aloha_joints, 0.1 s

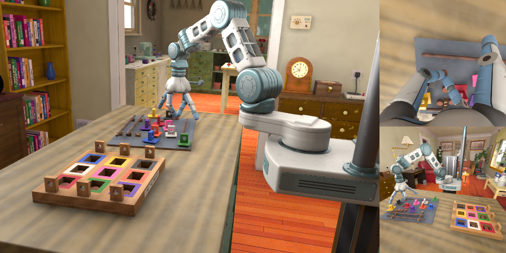R joints 21 16 29 97 -1 54 -95, 543 -309 51, 0 0 -100, 53 85 0, 0, tips 0 -7 158, 113 0 147, 0 12 157, -114 0 146. Torso joints 585. Base. Camera 230 978 396, 19 -94 -29, -98 -21 4
[0.372, 0.282, 0.499, 1.691, -0.009, 0.950, -1.660, 0.00, 0.000, -0.007, 0.158, 0.113, 0.000, 0.147, 0.000, 0.012, 0.157, -0.114, 0.000, 0.146, 0.585, 0.000, 0.000, 0.000]

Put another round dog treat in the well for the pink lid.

[0.304, 0.329, 0.414, 1.702, -0.008, 1.025, -1.639, 0.00, 0.000, -0.004, 0.156, 0.110, 0.000, 0.150, 0.000, 0.006, 0.154, -0.110, 0.000, 0.149, 0.586, 0.000, 0.000, 0.001]
